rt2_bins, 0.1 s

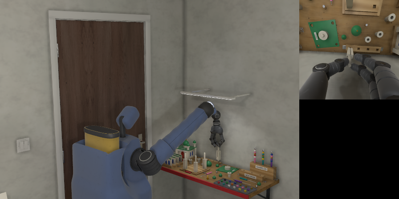R 992 -145 172, 13 -1 -99, 6 100 0, 8, tips 0 -11 176, 15 23 178, -15 14 176. Base. Camera -1581 -1869 1049, 71 69 -16, 70 -72 -1

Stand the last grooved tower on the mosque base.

0 124 130 131 128 128 128 255 128 128 128 128 128 128 128 128 128 128 128 128
